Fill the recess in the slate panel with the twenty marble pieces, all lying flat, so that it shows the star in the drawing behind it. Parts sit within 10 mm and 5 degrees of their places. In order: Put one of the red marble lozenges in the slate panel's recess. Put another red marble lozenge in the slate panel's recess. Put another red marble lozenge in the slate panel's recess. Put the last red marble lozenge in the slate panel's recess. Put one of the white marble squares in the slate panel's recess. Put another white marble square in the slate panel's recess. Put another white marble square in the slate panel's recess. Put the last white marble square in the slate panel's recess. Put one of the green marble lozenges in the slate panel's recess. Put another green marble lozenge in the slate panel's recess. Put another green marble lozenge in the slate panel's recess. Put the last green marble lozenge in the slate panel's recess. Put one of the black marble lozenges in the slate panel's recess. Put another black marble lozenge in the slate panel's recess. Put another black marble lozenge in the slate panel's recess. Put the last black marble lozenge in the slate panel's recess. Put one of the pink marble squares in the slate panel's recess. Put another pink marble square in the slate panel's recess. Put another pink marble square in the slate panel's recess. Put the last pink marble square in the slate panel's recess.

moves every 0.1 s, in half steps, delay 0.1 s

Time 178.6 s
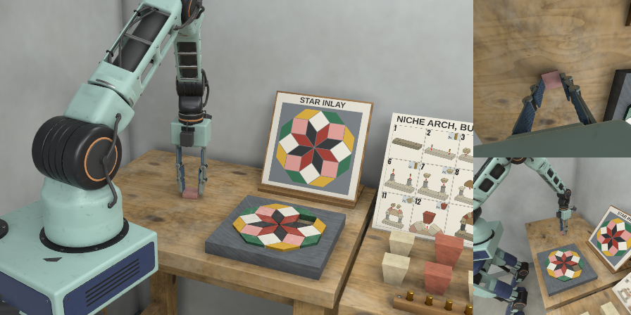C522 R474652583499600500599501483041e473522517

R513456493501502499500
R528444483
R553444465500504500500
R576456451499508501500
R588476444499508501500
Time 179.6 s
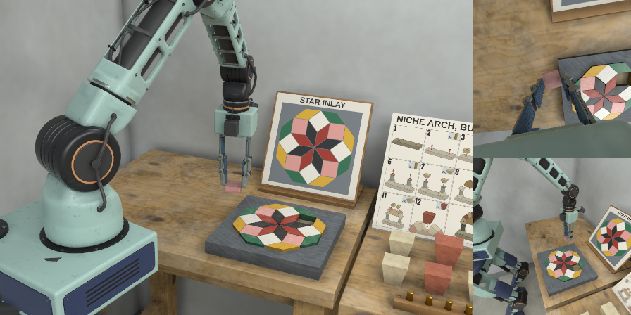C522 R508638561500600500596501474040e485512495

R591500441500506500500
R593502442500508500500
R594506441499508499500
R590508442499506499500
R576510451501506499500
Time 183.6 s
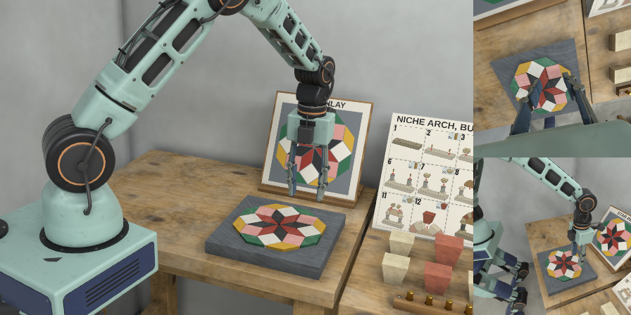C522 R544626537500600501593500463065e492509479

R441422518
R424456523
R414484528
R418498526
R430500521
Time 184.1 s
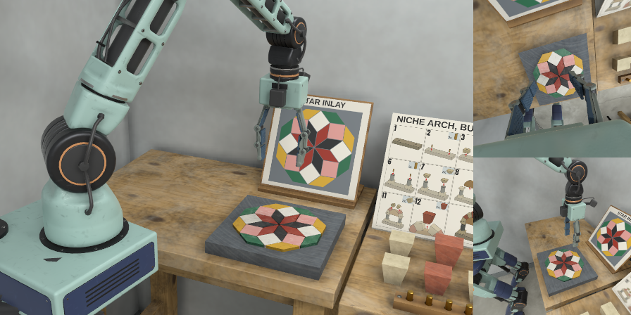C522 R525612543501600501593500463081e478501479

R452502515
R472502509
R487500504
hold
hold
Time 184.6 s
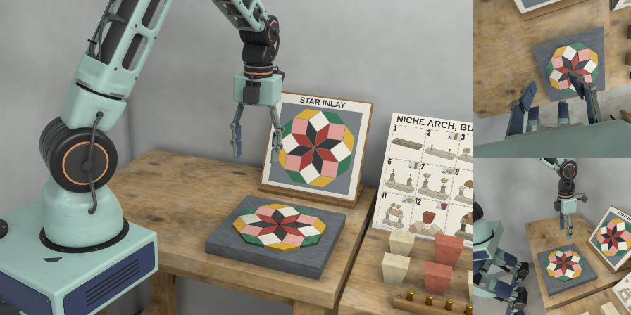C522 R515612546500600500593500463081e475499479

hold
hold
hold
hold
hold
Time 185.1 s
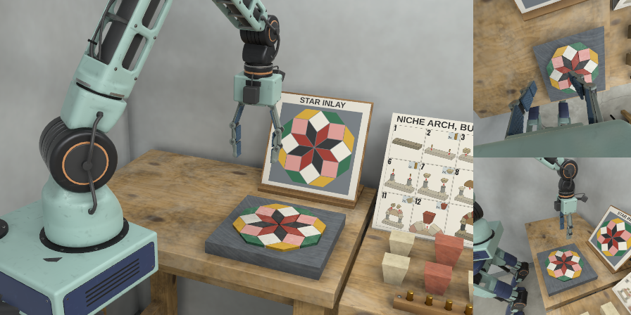C522 R515612546500600500593500463081e475500479

hold
hold
hold
hold
hold
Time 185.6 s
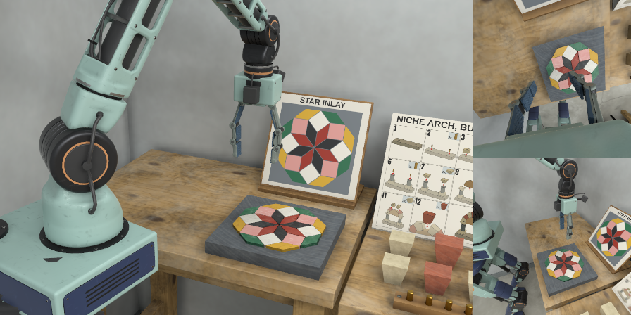C522 R515612546500600500593500463081e475500479

done
